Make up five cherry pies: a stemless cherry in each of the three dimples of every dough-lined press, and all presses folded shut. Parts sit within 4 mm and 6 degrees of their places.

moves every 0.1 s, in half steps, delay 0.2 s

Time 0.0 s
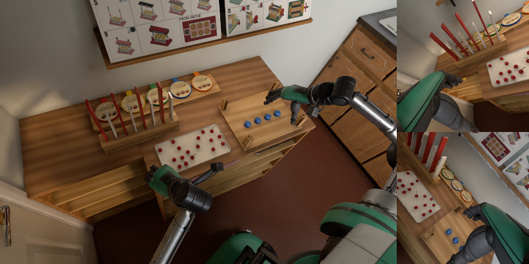C560 R589658364499600500430500572096t515488623i521606624m504606625r487607622l472604602e679643318 L494673297500600500571500429096t515512623i521394624m504394625r487393622l472396602e481656206

hold
Lm500502500
Li498500500m500519499r500511501l500502501
Li496500500m500544485r500542494l502524507
Li495500500m501554462r502563467l506554496
Lm502539457r503549448l507560468
Li498500500m502516471r502521458l504536455
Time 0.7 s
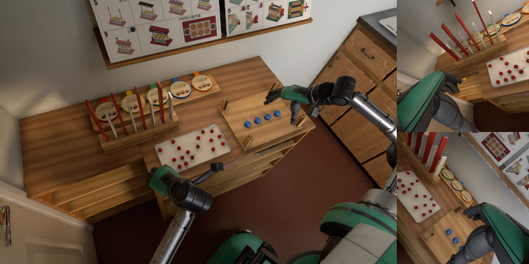C560 R589658364499600500430500572096t515488623i521606624m504606625r487607622l472604602e679643318 L494673297500600500571500429085t515512623i518394624m504430616r487425619l473413608e481656206

Ll501510466
Lm500501494l500500487
Lm500500495r500500498
Rm500498500 Lr500500498l501500498
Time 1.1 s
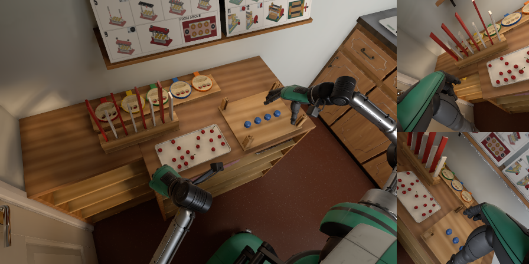C560 R589658364499600500430500572096t515488623i521606624m504606625r487607622l472604602e679643318 L494673297500600500571500430072t515512623i515395624m506457579r490461570l478462564e481656206

Ri498500500m500481499r500489501l500498501 Lr500500498
Ri496500500m500456485r500458494l502476507 Lr500500498
Ri495500500m502446462r502437467l506446496 Ll500499499
Rm502461457r503451448l507440468 Lr500499499
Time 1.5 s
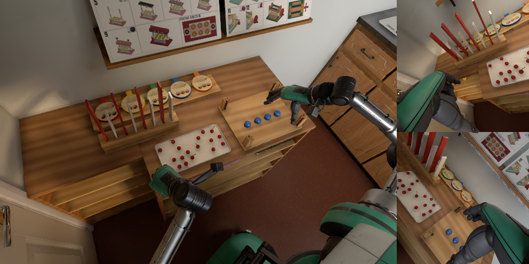C560 R589658364499600500430500572096t515488623i520606624m504592625r487598623l472602604e679643318 L494673297500600500571500430072t515512623i515394624m506456574r490461568l479462561e481656206

Ri498500500m502484471l505464455 Lr500499499l500499499
Rl501490466
Rm500499494l500501485
Ri500499500m500500495r500501495l500501494
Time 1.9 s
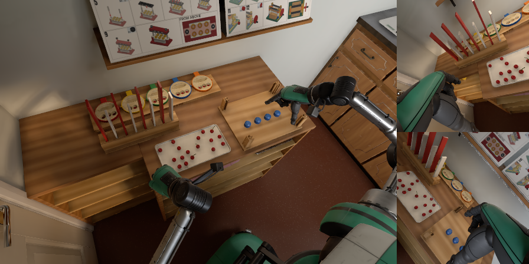C560 R589658364499600500430500572071t515488623i516605624m506544580r490539572l479537569e679643318 L494673297500600500571500430072t515512623i515394624m506456574r490460567l479461560e481656206

Rt500506501i500494501 Lt500494502i500505502
Rt500511501i500489501 Lt500489502i500511502
Rt500512501i500486501 Lt500489501i500511501
Rt500513500i500486500 Lt500489500i500512500
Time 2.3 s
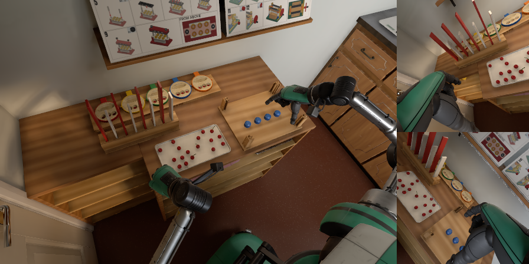C560 R589658364499600500430500572065t515492624i515601625m506544574r490540567l479539560e679643318 L494673297500600500571500430067t515509624i515398625m506456574r490460566l479461560e481656206

Rt500512500i500487500 Lt500491499i500510499
Rt500513500i500487500 Lt500490500i500511500
Rt500513500i500488500 Lt500489500i500512500
Rt500511500i500488500 Lt500489500i500512500
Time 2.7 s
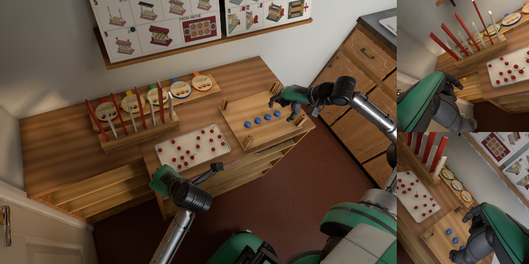C560 R589658364499600500430500572040t515508624i515582625m506544574r490540566l479539560e679643318 L494673297500600500571500430044t515494624i515414625m506456574r490460566l479461560e481656206

Rt500509500i500493500 Lt500490500i500512500
Rt500509500i500496500 Lt500491500i500507500
Rt500499500i500498500 Lt500491500i500505500
Rt500503499i500492499m500500498r500500498l500501498 Lt500500499
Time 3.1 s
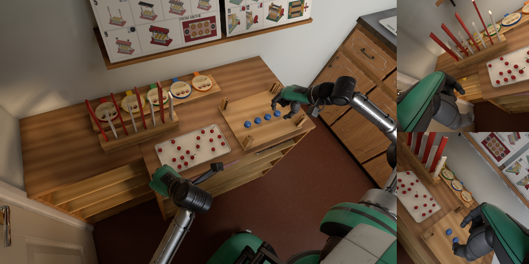C560 R589658364499600500430500572020t515521624i516570625m506543574r490540566l479539560e679643318 L494673297500600500571500430024t515482625i515429625m506457574r490460566l479461560e481656206

Rt500503500i500498500m500500501r499500500l501500500 Lt500496499i500508499m500500498r500500498l500500498
Rt500505499i500498499m501500500r500500499 Lt500497500i500502500m500500501r500500499l501500500
Rt500501500i499502500m500500501r500500501l500500501 Lt500496500i500502500m499500500l501500500
Rt500501500i500499500 Lt500500501i500498500m500500501r500500501l500500501
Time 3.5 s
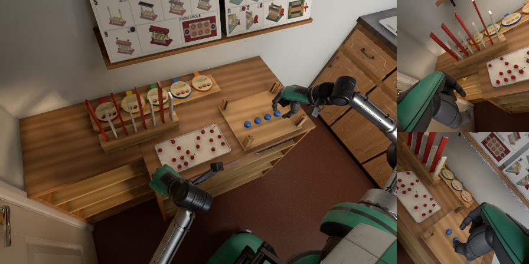C560 R589658364499600500430500572014t515525624i516565625m506543574r490540566l479539559e679643318 L494673297500600500571500430015t515476624i516435625m506457573r490460565l479461559e481656206

Rt500504499i500495499m500500498r500501498l500500498 Lt500499500
Rt500505499i500494499m500500497r500500497l501500497 Li499499500
Rt500501500i500501500m500500501r500500501l500500501
Rt500497501i500505501r500500502l500500502
hold
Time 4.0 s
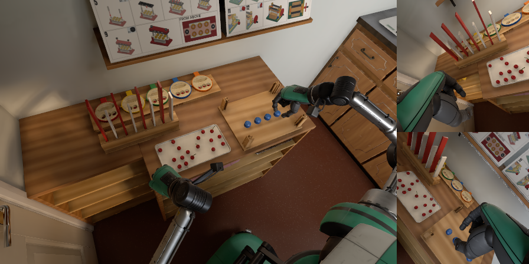C560 R589658364499600500430500572008t515530623i516562624m507543572r490540564l479539558e679643318 L494673297500600500571500430013t515474624i515434625m506457574r490460566l478461560e481656206

L499502498500502500500
L500512494496510499500
L500528485492522500500
Ri499500500 L499548475489536499500e491512459
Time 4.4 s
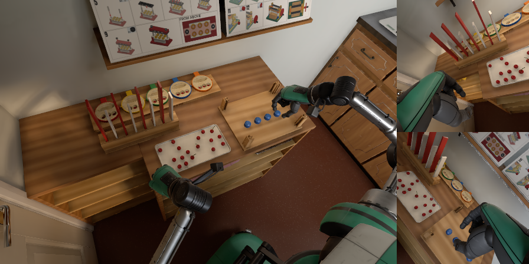C560 R589658364499600500430500572013t515527624i516566625m506543574r490540566l479539560e679643318 L494673297500600500571500429013t515473624i515433625m506457574r490460566l478461560e481656206

L499564465487548498500e490512440
L502578453486558496500e491516432
L510584445488566495500e494520420
L514586439492570494500e498520413
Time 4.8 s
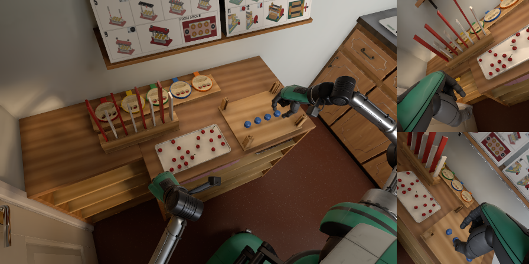C560 R589658364499600500430500572013t515527624i515567625m506543574r490540566l479539560e679643318 L494682292499600492553494415013t515473624i515433625m506457574r490460566l478461560e480659198

L520580435500568492500e505516408
L523574434505562490500e511514407
L525562440510554493500e514508418
L524550449513546494500e516506424
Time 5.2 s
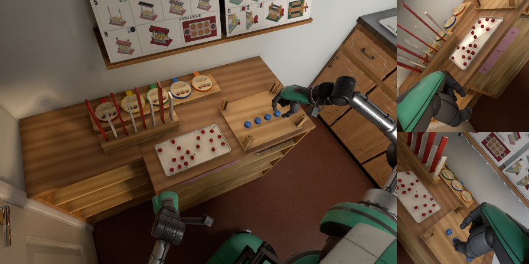C560 R589658364499600500430500572013t515527624i515567625m506543574r490540566l479539560e679644318 L497700280498599487508487401013t515473624i515434625m506457574r490460566l478461560e479662181

L520540458513536494500e516504436
L514526471513524496500e515500453
L509516481510514497500
hold
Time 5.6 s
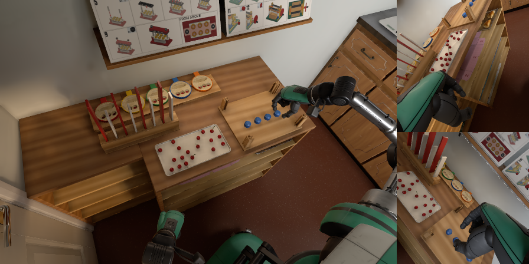C560 R589658364499600500430500572013t515527624i515567625m506543574r490540566l479539560e679643318 L501711269499600496474496403013t515473624i515434625m506457574r490460566l478461560e482664166

hold
hold
hold
hold
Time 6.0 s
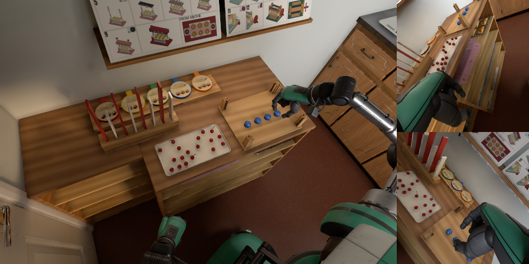C560 R589658364499600500430500572013t515527624i515567625m506543574r490540566l479539560e679643318 L502713267500600500468500405013t515473624i515434625m506457574r490460566l478461560e483664162

hold
R500506500498498501500
R497518499494496502500
R496532499489494504500e501522504
R491542497485490507500e498532507
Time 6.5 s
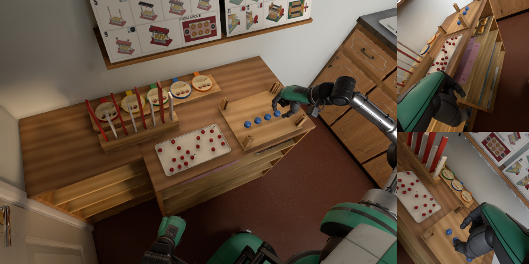C560 R589658364499600500430500571013t515527624i515567625m506543574r490540566l479539560e679644318 L502713267500600500468500405013t515473624i515434625m506457574r490460566l478461560e483664162

R485552492482486508500e498536507
R477564486478484509500e493544513
R466570479476480510500e486554517
R455574470476474512500e477558520
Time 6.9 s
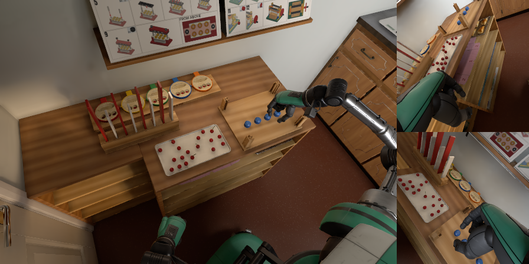C560 R587666363496599490425504566013t515527624i515567625m506543574r490540566l479539560e679650319 L502713267500600500468500405013t515473624i515434625m506457574r490460566l478461560e483664162

R443574459475470514500e472554519
R433580446474468512500e465556521
R421570435475466514500e453548525
R414568424477462513500e447548525
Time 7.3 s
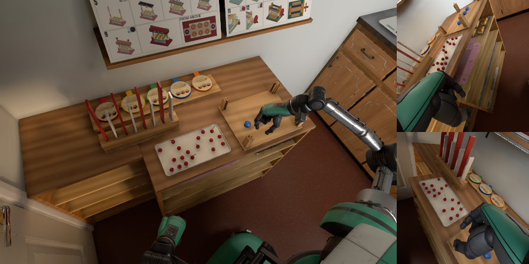C560 R578682356492596472414508551013t515527624i515567625m506543574r490540566l479539560e675661323 L503713267500600500468500405013t515473624i515434625m506457574r490460566l478461560e483664162

R412560414479460513500e441542525
R414554405481458512500e436534524
R420548399485460511500e434526523
R427544399486462509500e433518521
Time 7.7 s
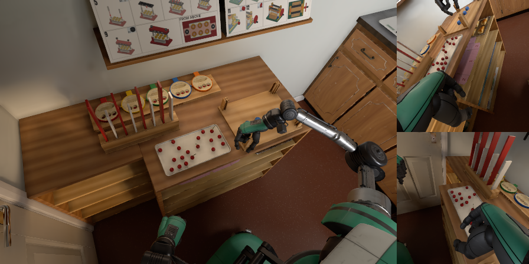C560 R561695341493589454403506525013t515527624i515567625m506543574r490540566l479539560e664671328 L502713267500600500468500405013t515473624i515434625m506457574r490460566l478461560e483664162

R437540400489462505500e433510519
R446534408493466504500e436502516
R457532415497470503500e443498513
R469528426497474503500e449494510
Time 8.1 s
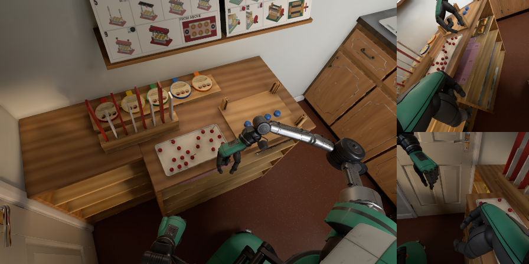C560 R546705321503583445400501497013t515527624i515567625m506543574r490540566l479539560e650675333 L502713267500600500468500405013t515473624i515434625m506457574r490460566l478461560e483664162

R478524438498476501500e456494507
R483518453500482500500e464492505
R489516466500486500500e474494504
R493508479500492500500e484496503
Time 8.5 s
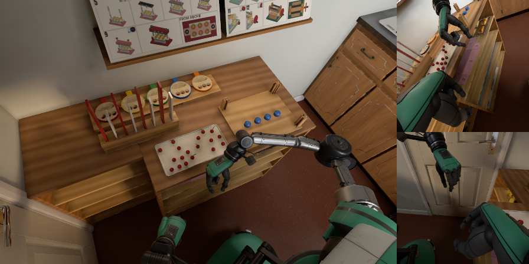C560 R538710305513582445403500477013t515527624i515567625m506543574r490540566l479539560e639674335 L502713267500600500468500405013t515473624i515434625m506457574r490460566l478461560e483664162

R497504490e494498502
hold
hold
hold
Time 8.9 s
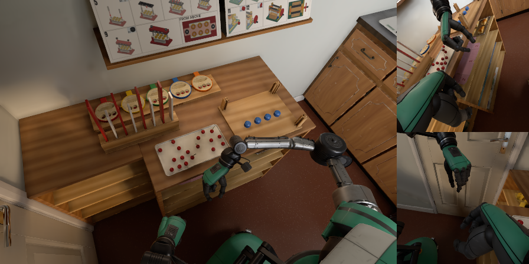C560 R537713300517582446405500470013t515527624i515567625m506543574r490540566l479539560e635674336 L502713267500600500468500405013t515473624i515434625m506457574r490460566l478461560e483664162

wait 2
B503501496
B508502490
R500500500 B514504483
B520506478
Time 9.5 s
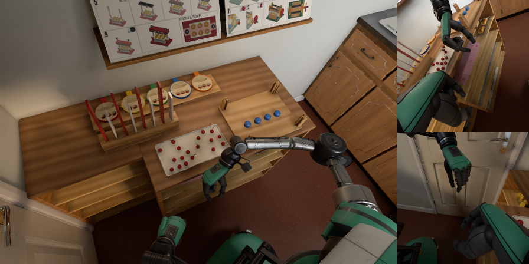C560 R537713300517582446404500471013t515527624i515567625m506543574r490540566l479539560e635674336 L502713267500600500468500405013t515473624i515434625m506457574r490460566l478461560e483664162

B525507472
B529508466
B533509461
B537510457
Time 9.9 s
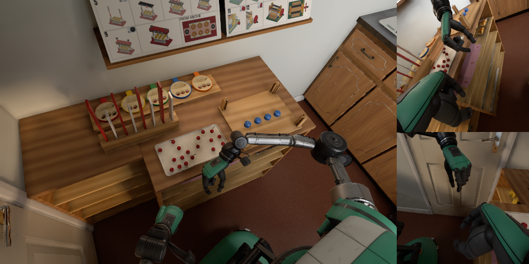C560 R535713308514582445403500476013t515527624i515567625m506543574r490540566l479539560e635674337 L499713277500600500462500407013t515473624i515434625m506457574r490460566l478461560e473664173

B540510454
B541511451
B543511450
B543511449
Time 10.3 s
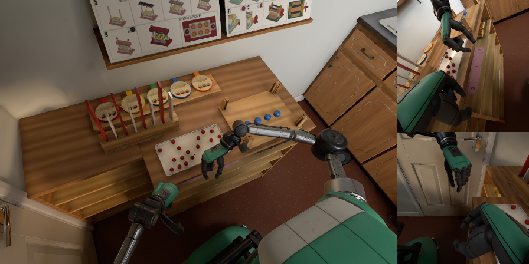C560 R534713323507582444401500488013t515527624i515567625m506543574r490540566l479539560e637674340 L494713297500600500452500412013t515473624i515434625m506457574r490460566l478461560e456664197

B543511450
B541511451
B540511454
B537510457
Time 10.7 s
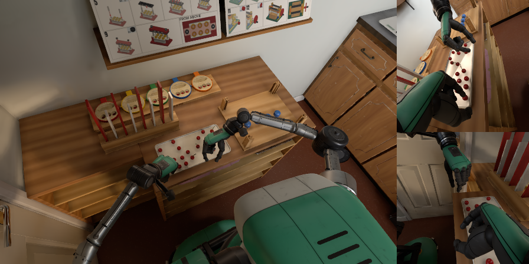C560 R535713341499582443400500502013t515527624i515567625m506543574r490540566l479539560e639674344 L492713321500600500440500420013t515473624i515434625m506457574r490460566l478461560e440664228

B533509461
B529508465
B525507471
B520505477
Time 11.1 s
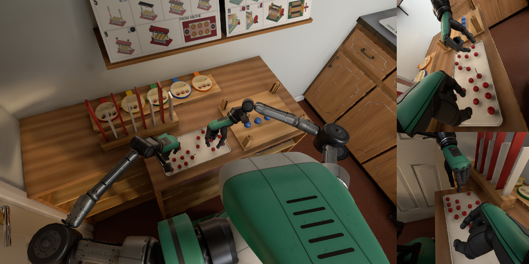C560 R537713357492582444401500515013t515527624i515567625m506543574r490540566l479539560e641674346 L492713343500600500430500429013t515473624i515434625m506457574r490460566l478461560e429664256

B514504483
B508503489
hold
L501498496
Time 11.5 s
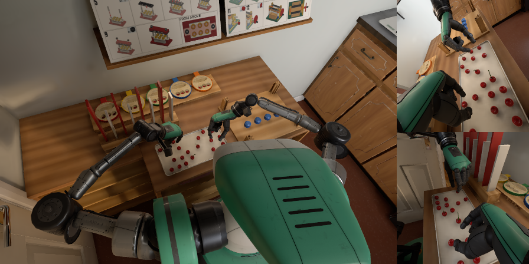C560 R540713366488582444402500522013t515527624i515567625m506543574r490540566l479539560e643674348 L494713355500600500425500434013t515473624i515434625m506457574r490460566l478461560e425664273

hold
hold
hold
hold
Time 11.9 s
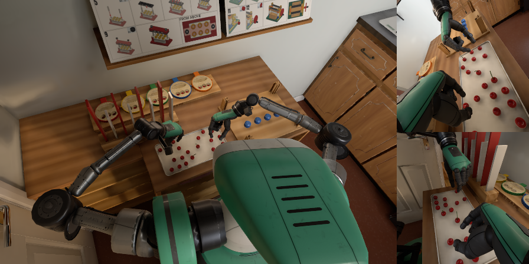C560 R540713366487582445403500523013t515527624i515567625m506543574r490540566l479539560e643674348 L494713355500600500425500434013t515473624i515434625m506457574r490460566l478461560e424664274

hold
hold
hold
R500496500e501504502 L500496500e498504501
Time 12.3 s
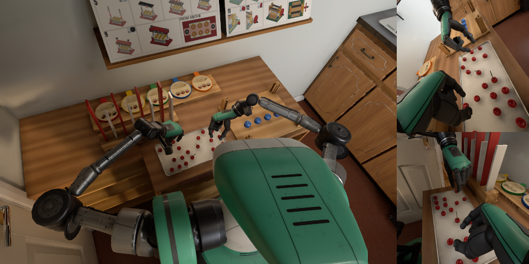C560 R540713366487582445403500523013t515527624i515567625m506543574r490540566l479539560e643674348 L494713355500600500425500434013t515473624i515434625m506457574r490460566l478461560e424664274

Re504512505 Le496512501
Re504520507 Le495522504
Re505526509 Le495530504
Re505528511 Le494532506
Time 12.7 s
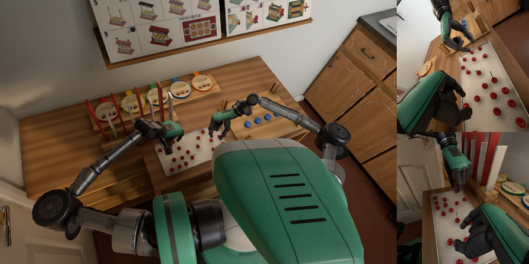C560 R540713366487582445403500523013t515527624i515567625m506543574r490540566l479539560e643674348 L494713355500600500425500434013t515473624i515434625m506457574r490460566l478461560e424665274

Re506530513 Le494534508
R500498500e504530511 L500498500e494532508
R500498500e503526510 L500498500e496528508
R500500500e502518508 L500500500e497520505
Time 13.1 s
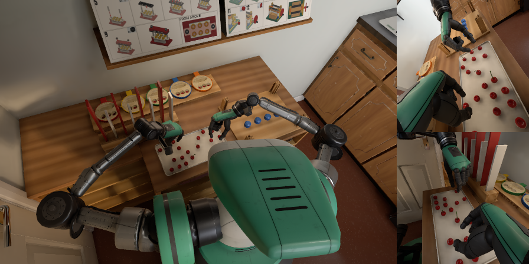C560 R540713366487582445403500523013t515527624i515567625m506543574r490540566l479539560e644680350 L494713355500600500425500434013t515473624i515434625m506457574r490460566l478461560e423671275

Re501512504 Le497512505
hold
hold
hold
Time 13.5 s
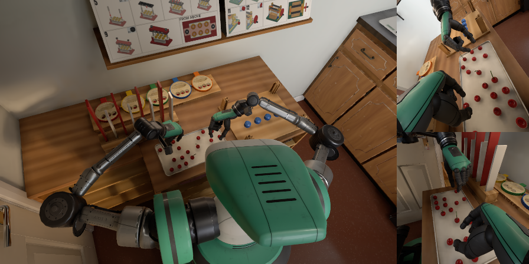C560 R540713366487582445403500523013t515527624i515567625m506543574r490540566l479539560e645684352 L494713355500600500425500434013t515473624i515434625m506457574r490460566l478461560e422676277

hold
hold
R501504502 L497506518
R501508504 L492510536
R502512506 L492512549
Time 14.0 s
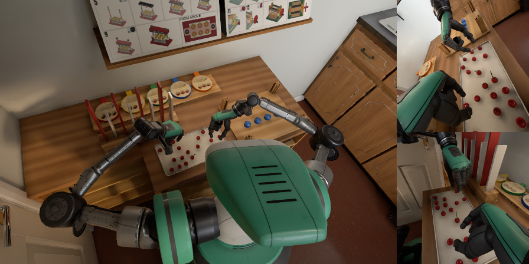C560 R540713366487582445403500523013t515527624i515567625m506543574r490540566l479539560e645684352 L494713355500600500425500434013t515473624i515434625m506457574r490460566l478461560e422676277

R502512506 L491510547
L494506529501502502500
hold
hold
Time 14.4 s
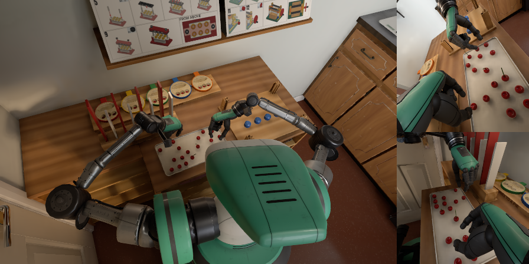C560 R540715367487582445403500522013t515527624i515567625m506543574r490540566l479539560e644685352 L493715364500600500425500434013t515473624i515434625m506457574r490460566l478461560e424678283

hold
R500526485 L499524496
R499550469 L498548492
R498558461 L498558492
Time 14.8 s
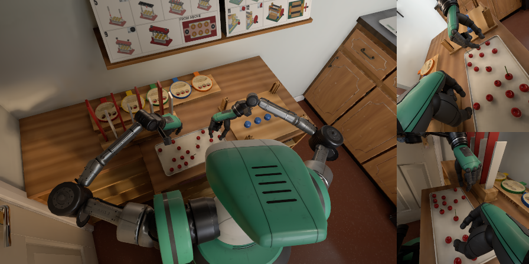C560 R540715367487582445403500523013t515527624i515567625m506543574r490540566l479539560e644685352 L492715365500600500424500435013t515473624i515434625m506457574r490460566l478461560e424678284

R496548466 L499546496
R495532476 L499532498
R498518486t500502500i500498500 L500518500t499498500i500502500
R500508494t500504500i500496500 L500510500t499495500i500504500
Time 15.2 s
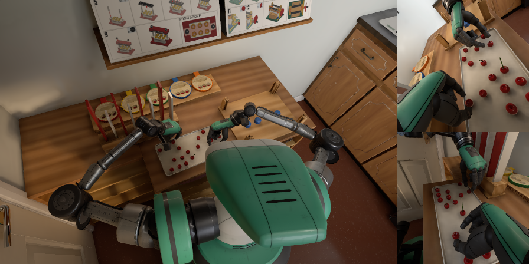C560 R540725361487582445403500522013t515527624i515567625m506543574r490540566l479539560e646689349 L492725364500600500424500435013t515473624i515434625m506457574r490460566l478461560e424681282

R499506498t500504500 Li501505500
Rt500504500i501496500 Lt500496500i500505500
R500500500t500504500i501496500 Lt501500500i500501500
Rt499500500i499500500 Lt501495499i501504499m500500499r500500499l500500499
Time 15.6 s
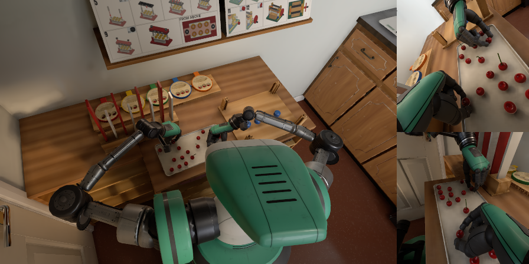C560 R539728359487582445403500523008t515530624i515563625m506543574r490540566l479539560e647690349 L492728364500600500424500435008t515469624i515437625m506457574r490460566l478461560e424681282

Rt500504499i500496499m500500499r500500499l500500499 Lt501493498i501506498m500500497r500500497l501500497
R500498500m500500497r500500497l501500497 L500498500t500492498i501507498
R500486500t500503499i500497499 L500486500m500500497r500500497l501499497
R500472500t500504499i500496499m500500497r500500497l501500498 L502472499m500500497r500500497
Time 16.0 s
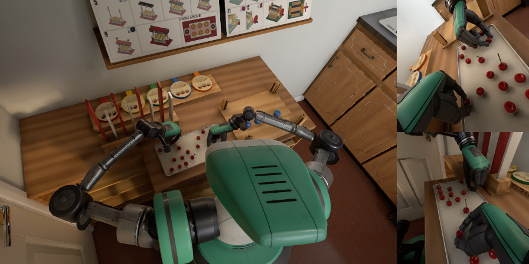C560 R539728359487582445403500523006t515531624i515562625m506543574r490540566l478539559e647690349 L492727364499600500424500435005t515468624i516439625m506456573r490460565l479461558e424681282

R499456503500502500500m500500497l500501498e502476506 L506456500500496500500m500500497r500500497l500500498
R499448509500504500500m500500497r500501498e500476506 L513448502500494500500m500500497r500500497l500500498e502482512
R494450523500506500500 L526442509500486500500e503480522
R490460537500510500500 L538444513500478500500m500500497r500499498l500499498
